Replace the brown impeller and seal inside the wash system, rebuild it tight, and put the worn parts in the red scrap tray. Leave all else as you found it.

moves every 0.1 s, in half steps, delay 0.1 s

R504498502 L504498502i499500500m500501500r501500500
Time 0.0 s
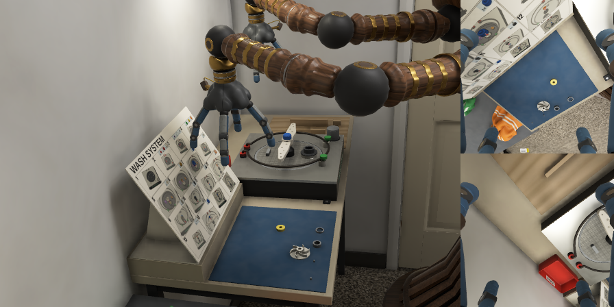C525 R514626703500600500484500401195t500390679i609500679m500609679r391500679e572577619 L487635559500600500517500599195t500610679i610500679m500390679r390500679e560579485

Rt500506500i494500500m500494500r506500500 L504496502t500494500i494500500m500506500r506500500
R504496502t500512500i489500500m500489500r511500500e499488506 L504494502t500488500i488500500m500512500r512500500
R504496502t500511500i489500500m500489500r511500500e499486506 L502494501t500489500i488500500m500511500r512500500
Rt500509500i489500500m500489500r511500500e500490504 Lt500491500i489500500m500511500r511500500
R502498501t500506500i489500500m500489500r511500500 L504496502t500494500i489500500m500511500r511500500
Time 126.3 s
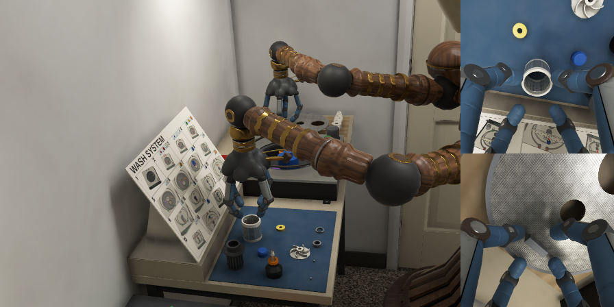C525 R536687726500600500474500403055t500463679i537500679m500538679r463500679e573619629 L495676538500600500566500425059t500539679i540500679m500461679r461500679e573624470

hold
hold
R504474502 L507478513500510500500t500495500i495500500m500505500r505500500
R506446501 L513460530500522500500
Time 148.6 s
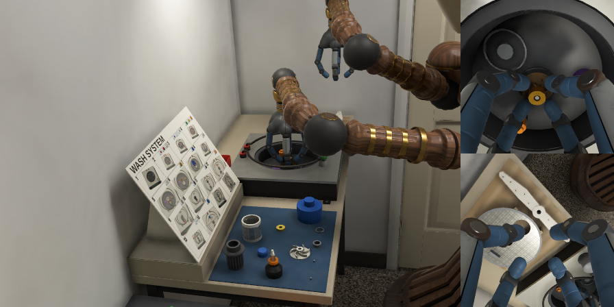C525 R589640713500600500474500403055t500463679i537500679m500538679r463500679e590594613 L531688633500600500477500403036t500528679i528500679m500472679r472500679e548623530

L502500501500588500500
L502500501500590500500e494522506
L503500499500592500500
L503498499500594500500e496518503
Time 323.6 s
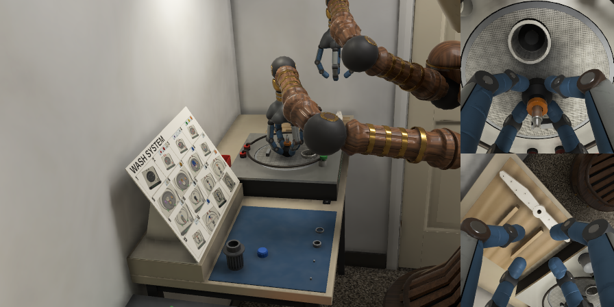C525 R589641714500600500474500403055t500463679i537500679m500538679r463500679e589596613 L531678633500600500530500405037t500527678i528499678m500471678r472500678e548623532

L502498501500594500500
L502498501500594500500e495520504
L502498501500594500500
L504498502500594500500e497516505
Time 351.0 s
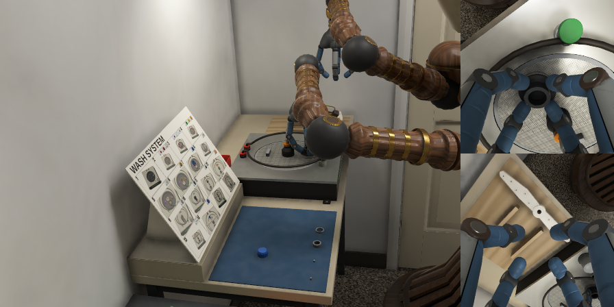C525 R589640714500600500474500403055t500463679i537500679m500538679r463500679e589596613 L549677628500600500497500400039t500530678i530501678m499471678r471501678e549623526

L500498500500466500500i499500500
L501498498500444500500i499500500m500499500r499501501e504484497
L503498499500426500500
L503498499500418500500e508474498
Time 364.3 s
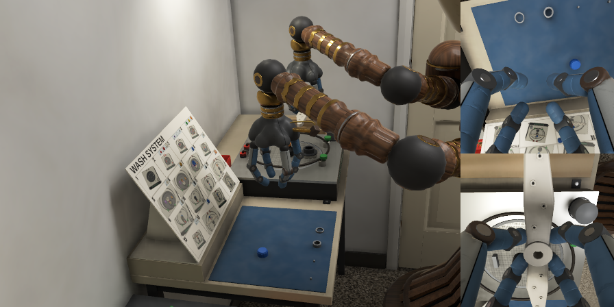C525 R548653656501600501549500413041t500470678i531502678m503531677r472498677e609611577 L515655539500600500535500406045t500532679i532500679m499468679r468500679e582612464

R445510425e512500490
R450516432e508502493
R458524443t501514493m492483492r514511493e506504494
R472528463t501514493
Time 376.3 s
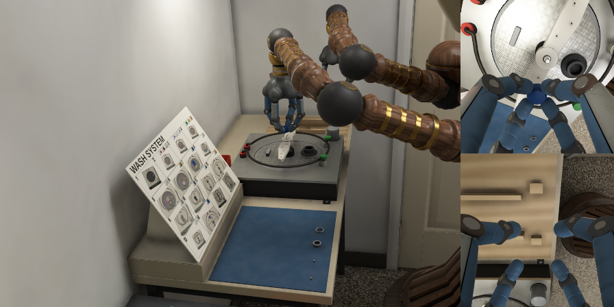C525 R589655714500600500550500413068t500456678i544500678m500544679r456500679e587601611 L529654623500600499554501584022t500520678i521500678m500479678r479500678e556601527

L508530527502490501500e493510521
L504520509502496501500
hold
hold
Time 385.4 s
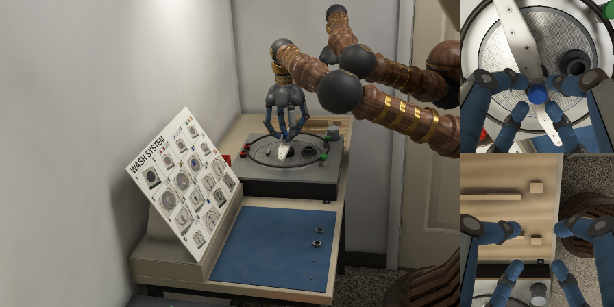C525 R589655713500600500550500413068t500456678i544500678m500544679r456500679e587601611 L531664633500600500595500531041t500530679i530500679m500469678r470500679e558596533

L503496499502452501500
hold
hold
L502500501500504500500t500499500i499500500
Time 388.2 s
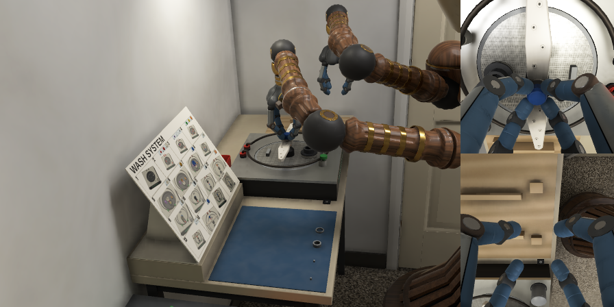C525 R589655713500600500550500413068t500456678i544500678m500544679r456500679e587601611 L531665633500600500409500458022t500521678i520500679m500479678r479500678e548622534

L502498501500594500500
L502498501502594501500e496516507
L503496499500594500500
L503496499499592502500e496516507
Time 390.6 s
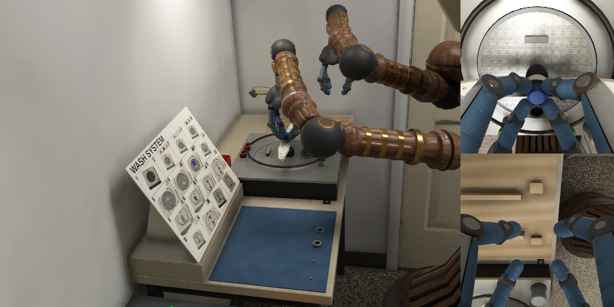C525 R589655713500600500550500413068t500456678i544500678m500544679r456500679e587601611 L531664633500600500448500585027t500523678i523500680m500476679r477500679e547627536

L503498499500420500500t500506500i508500499m500493500r493500500
L503498499500408500500i506500500e504484497
L503500499500408500500t500502500
L502498501500408500500e504486497
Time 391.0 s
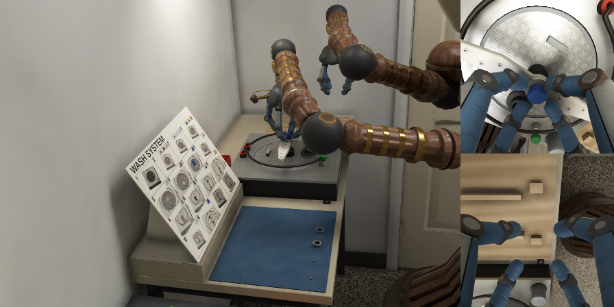C525 R589655713500600500550500413068t500456678i544500678m500544679r456500679e587601611 L531664633500600500412500548039t500529678i530500678m500470678r471500679e548624535

L502498501500406500500
L503498499500406500500e505482496
L503498499502406501500
L501498498500406500500e506484494
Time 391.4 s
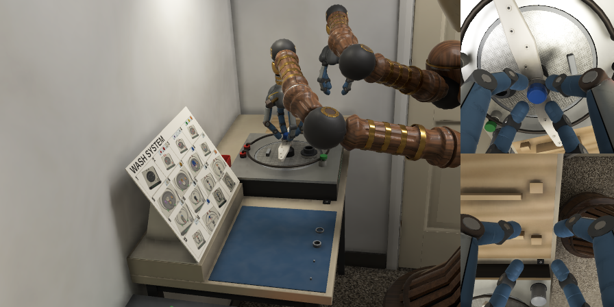C525 R589655714500600500550500413068t500456678i544500678m500544679r456500679e587601611 L531664633500600500405500470040t500530678i530500678m500470678r470500679e549620534

L501500498500408500500
L502498501500408500500e506482497
L503498499500406500500e508474498
L503496499500402500500
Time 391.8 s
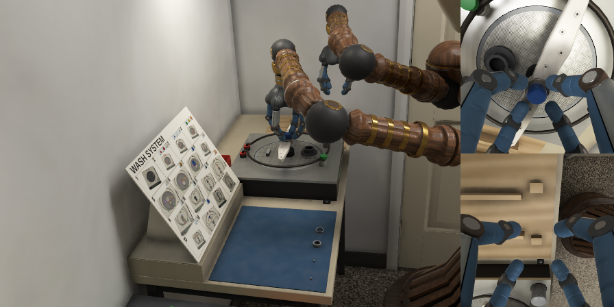C525 R589655713500600500550500413068t500456678i544500678m500544679r456500679e587601611 L531664633500600500448500415040t500530678i530500678m500469678r470500679e550615533

L503498499500402500500e508478498
L502498501502402501500
L502498501502402501500e510474498
L503498499503404499500
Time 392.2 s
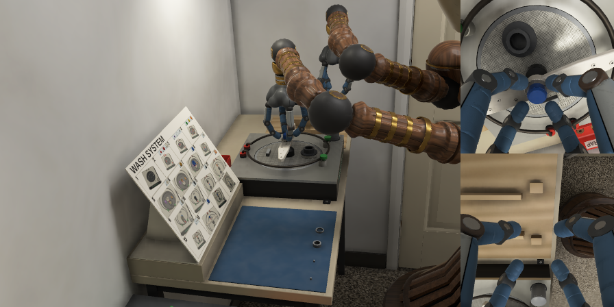C525 R589655713500600500550500413068t500456678i544500678m500544679r456500679e587601611 L531664633499600500521500402040t500530678i530500678m500469678r470500679e552609533

L501498498500404500500e512474499
L503498499500402500500
L503496499500402500500e512472502
L503498499503402499500e515468501
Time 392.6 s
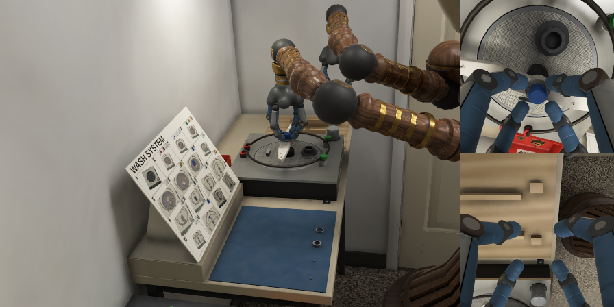C525 R589655713500600500550500413068t500456678i544500678m500544679r456500679e587601611 L531664633499600499576500435040t500530678i530500678m500469678r470500679e555603532

L500498500502402501500
L501498498500402500500e515470506
L503498499500402500500
L503498499502404501500e517468507
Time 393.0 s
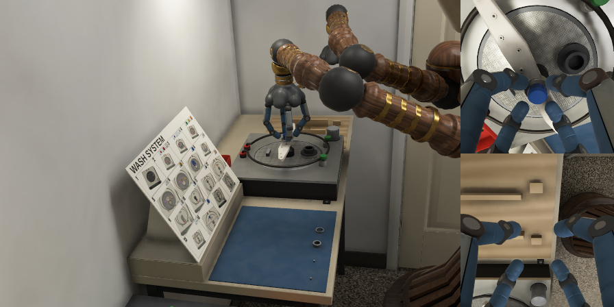C525 R589655713500600500550500413068t500456678i544500678m500544679r456500679e587601611 L531664633500600499599500514040t500530678i530500678m500469678r470500679e559595533

L503498499502420501500
L503498499502456501500
hold
hold
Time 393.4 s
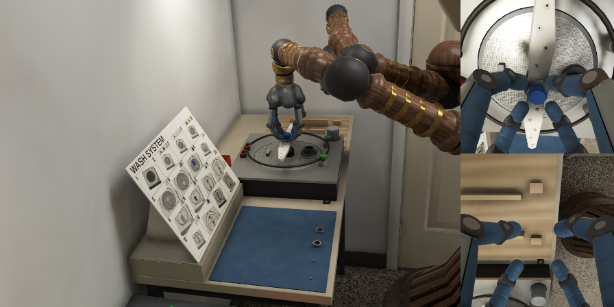C525 R589655713500600500550500413068t500456678i544500678m500544679r456500679e587601611 L531664633499600500581501558040t500530678i530500678m500469678r470500679e562589534

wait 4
L503500499
hold
hold
L503498499500502500500i499500500r502500500
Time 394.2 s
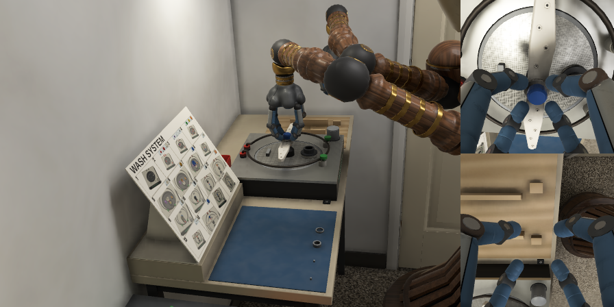C525 R589655713500600500550500413068t500456678i544500678m500544679r456500679e587601611 L531665633499600500582500558040t500530678i530500678m500469678r470500679e562589533

L503498499500504500500t500496500i496500500m500504500r505500500e489518503
L502498501500506500500e484528500
L500498500500508500500i496500500r505500500e481532501
L501498498500516500500t500496500i496500500m500504500r505500500e478538499
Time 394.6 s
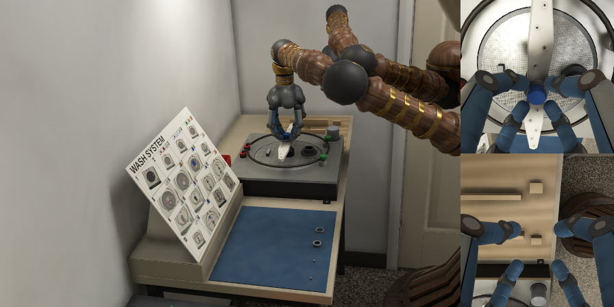C525 R589655713500600500550500413068t500456678i544500678m500544679r456500679e587601611 L531664633500600500583500555035t500527678i528500679m500472678r473500679e561591533

L503498499500528500500i496500500m500504500r505500500e475546500
L503500499500556500500t500496501i495500501r505500500
L502500501500584500500t500496500i495500500m500504500r501500499
L502500501497596501500t500501500i495500500m500504500r500500499e483538507
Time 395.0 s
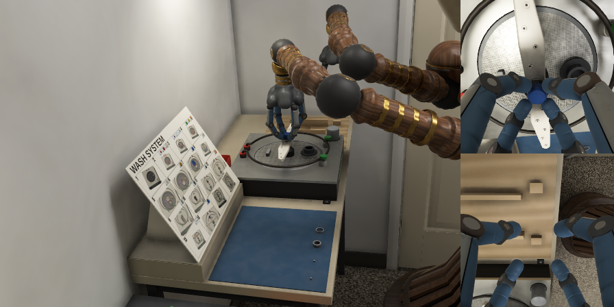C525 R589655713500600500550500413068t500456678i544500678m500544679r456500679e587601611 L531664633500600501595500532027t500523679i523500679m500476678r478500680e556600532

L502500501497598501500t500498499i496500498m500502499r504500498
L503500499500598500500t500491495i487500493m500511494r515499493e485536503
L501500498500598500500t500483491i478501487m500519488r525499487
L501500498499594502500t500481489i473501483m500524485r528499483e489528508
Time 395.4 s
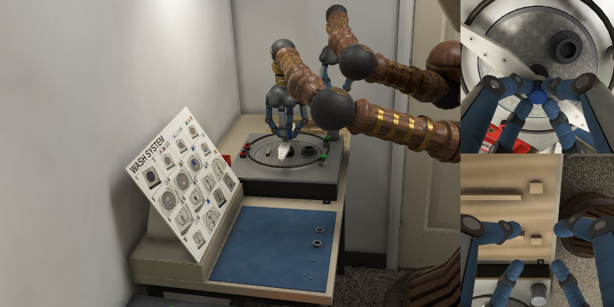C525 R589655714500600500550500413068t500456678i544500678m500544679r456500679e587601611 L531664633500600500595500469026t500523679i522500680m500477679r477501679e553608532

L502498501499588502500t500482490r527500484
L502498501500588500500e496508507
L502498501498592499500i474500484m499523487
L502498501499596502500e493520505
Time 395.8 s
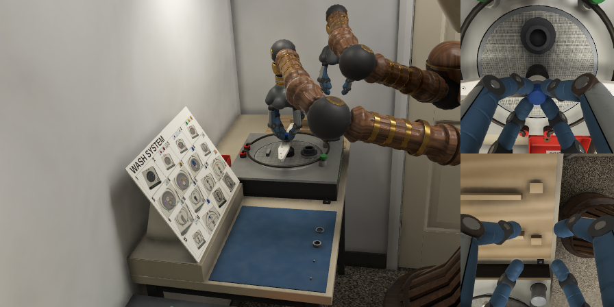C525 R589655713500600500550500413068t500456678i544500678m500544679r456500679e587601611 L531665633500600500544500410022t500520678i521500679m501479677r480500678e551612532

L502498501500596500500
L503498499500594500500e492524507
L502498501500592500500
L502498501499592502500e494522508
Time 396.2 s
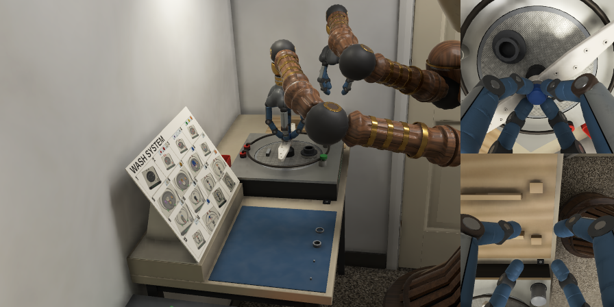C525 R589655713500600500550500413068t500456678i544500678m500544679r456500679e587601611 L531665633500600500473500404022t500520678i521500679m501479678r480500678e549617533

L502498501499594502500
L504498500500594500500e494522506
L503498499500592500500
L503498499499592502500m499523486r526502485e495520504
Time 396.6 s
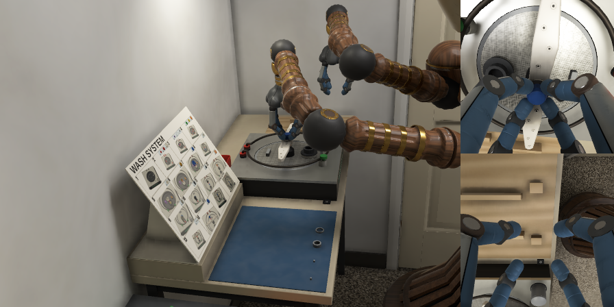C525 R589655713500600500550500413068t500456678i544500678m500544679r456500679e587601611 L531665633500600500416500445022t500520678i521500679m501479678r480500678e548621534

L503498499499594502500
L502498501500594500500e496518507
L502498501500594500500
L503498499500594500500e496516507
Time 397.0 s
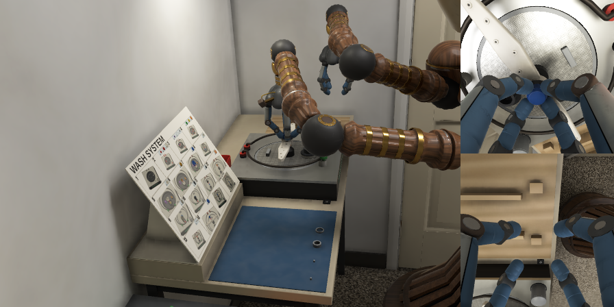C525 R589655714500600500550500413068t500456678i544500678m500544679r456500679e587601611 L531665633500600500401500514022t500520678i521499679m500479678r479500679e547625535

L503498499500592500500
L503498499500592500500e497514505
L503498499499592502500
L503498499499562502500
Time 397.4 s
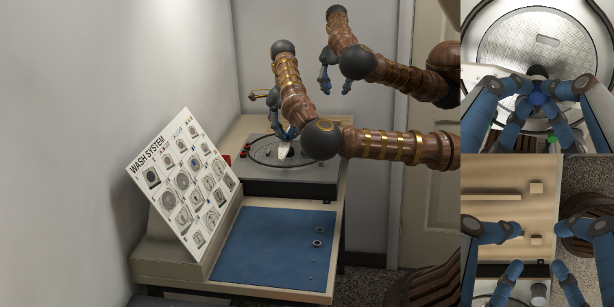C525 R589655714500600500550500413068t500456678i544500678m500544679r456500679e587601611 L531665633500600500428500569022t500520678i521499679m500479677r479500679e546629536

L503498499500524500500
hold
hold
L503498499500496500500t500486493i478501487m500520489r523501487e502488496
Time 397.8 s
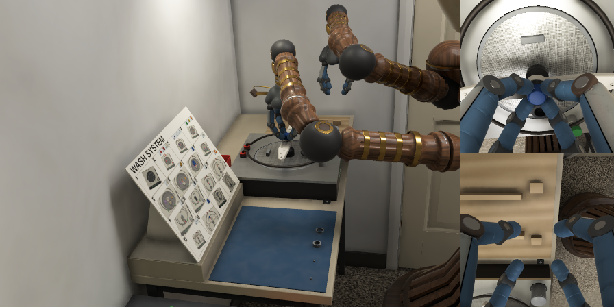C525 R589655714500600500550500413068t500456678i544500678m500544679r456500679e587601611 L531665633500600500458500591022t500520678i521500679m500479677r479501679e546630537

L503498499500494500500t500494497i490500495m500509496r510500495e504480493
L503498499500492500500t500501500i500499500m499500500r499500500
L503498499500492500500i501499500m499499500
L502498501500484500500t500501500i501499500m499498500r498500500
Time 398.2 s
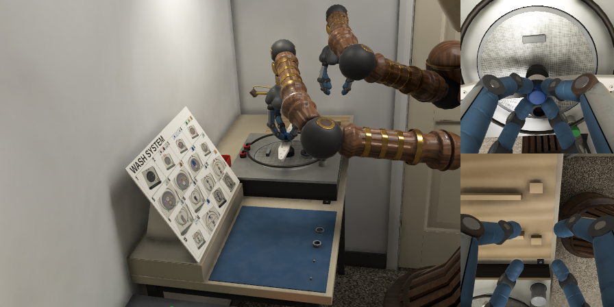C525 R589655713500600500550500413068t500456678i544500678m500544679r456500679e587601611 L531665633500600500455500589024t500522679i522500679m501478678r478500679e547627536

L502500501500472500500t500502499i502500499m500498499
L503500499500444500500t500504499i504500499m500496499r495500499e502492496
L503498499500418500500t500507500i508500499m500492500r493500499
L503496499499406502500i506500500m500494501r494500500e504484497
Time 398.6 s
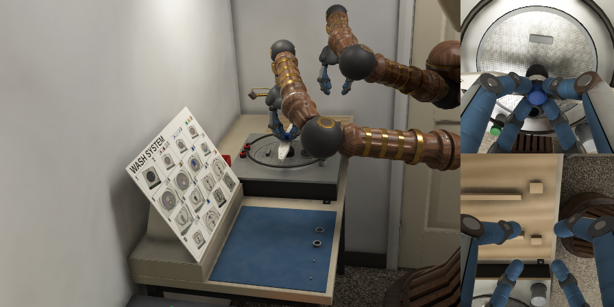C525 R589655713500600500550500413068t500456678i544500678m500544679r456500679e587601611 L531665633500600500434500575029t500524678i524500678m500475677r476500679e547626536

L503498499500404500500
L503498499502404501500e504484497
L500500500500404500500
L503498499500404500500e505480498
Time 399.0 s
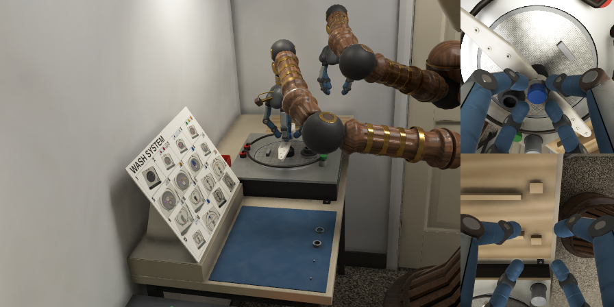C525 R589655713500600500550500413068t500456678i544500678m500544679r456500679e587601611 L532665633500600500402500521040t500530679i530500678m500470678r471500679e548623534

L503498499500404500500
L501498498500404500500e505478498
L502498501502404501500
L502498501502404501500e506480497
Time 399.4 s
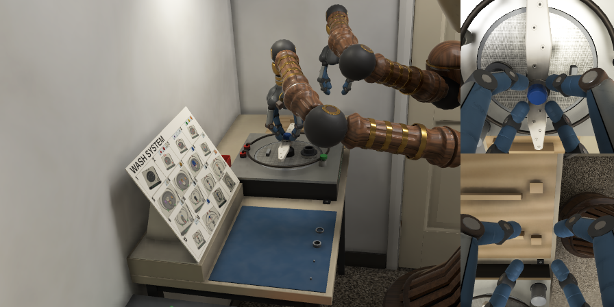C525 R589655713500600500550500413068t500456678i544500678m500544679r456500679e587601611 L531665633500600500419500442041t500530679i530500678m500470678r470500679e549618534

L503498499500404500500
L503498499500404500500e507478499
L503498499500404500500
L503498499501404498500e508478498
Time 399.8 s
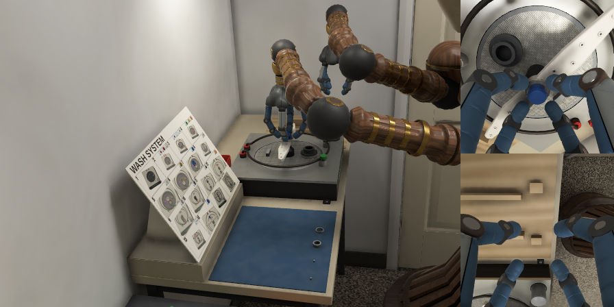C525 R589655713500600500550500413068t500456678i544500678m500544679r456500679e587601611 L531665633499600500470499405041t500530679i530500678m500470678r470500679e551612533

L501498498503404499500
L502496501502404501500e512472499
L503498499500404500500
L503498499500404500500e512472502
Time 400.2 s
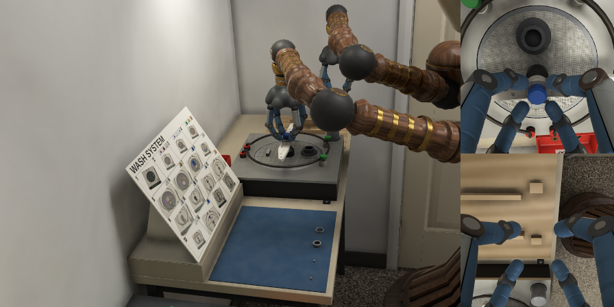C525 R589655713500600500550500413068t500456678i544500678m500544679r456500679e587601611 L531665633500600500551500414041t500530679i530500678m500470678r470500679e554606532

L500498500500404500500
L503498499500406500500e514470503
L503498499502404501500
L503498499502402501500e517468502
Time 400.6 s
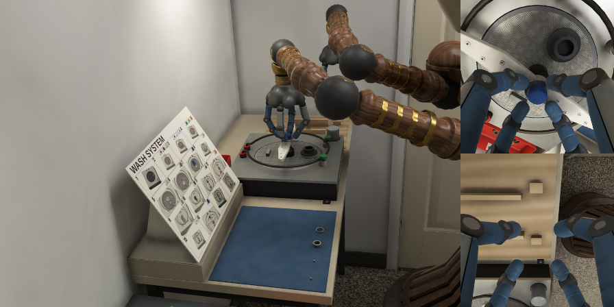C525 R589655713500600500550500413068t500456678i544500678m500544679r456500679e587601611 L531665633500600499595500470041t500530679i530500678m500470678r470500679e557599533

L503498499502400501500
L502496501502400501500e519468508
L502498501500400500500
L501498498500404500500
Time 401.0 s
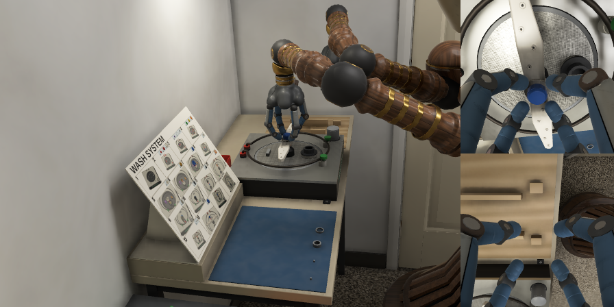C525 R589655713500600500550500413068t500456678i544500678m500544679r456500679e587601611 L531665633499600500589501545041t500530679i530500678m500470678r470500679e561591533

L501498498502406501500e504492502
L503498499502428501500
L503500499500468500500
L503498499500494500500
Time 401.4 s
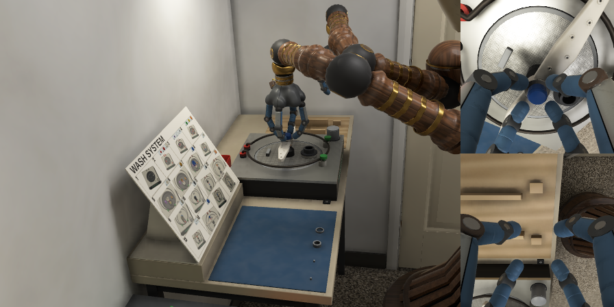C525 R589655713500600500550500413068t500456678i544500678m500544679r456500679e587601611 L531665633500600500542500591041t500530679i530500678m500470678r470500679e563587534

hold
hold
L503500499500502500500t500496500i496500500m500504500r505500500e488520498
L503500499500504500500e483528498
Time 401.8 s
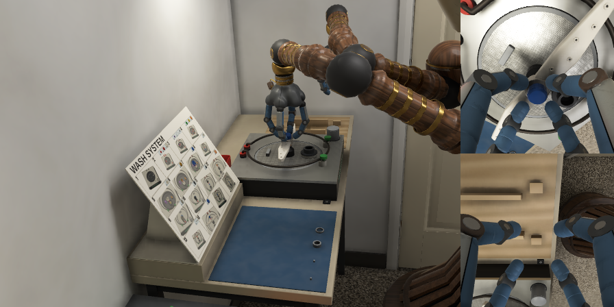C525 R589655713500600500550500413068t500456678i544500678m500544679r456500679e587601611 L531664633500600500540500592041t500530679i530500678m500470678r470500679e564586534

L501500498500506500500t500496500i496500500r505500500e483526498
L502498501500510500500t500496500i496500500m500504500r505500500e483528498
L504498502500516500500t500496500i496500500r505500500e479538498
L503498499500528500500t500496501i496500501m500504501r505500500e474546497
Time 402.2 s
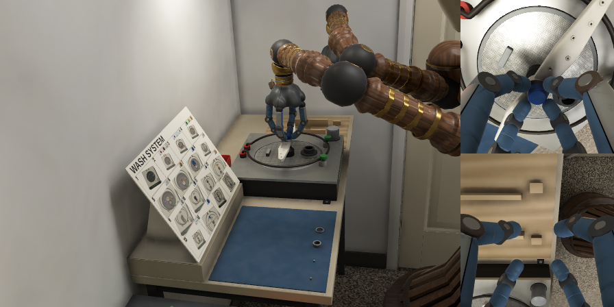C525 R589655713500600500550500413068t500456678i544500678m500544679r456500679e587601611 L531665633500600500545500589030t500524679i525500679m500474678r476500679e561591533

L501498498500556500500t500496500i498500500m500504500r500500499
L503500499500582500500t500497498i495500497m500504498r506500497
L502502501500594500500t500490494i485500492m500513492r517499491e482540504
L502500501499596502500t500484490i477501486m500522486r526499485
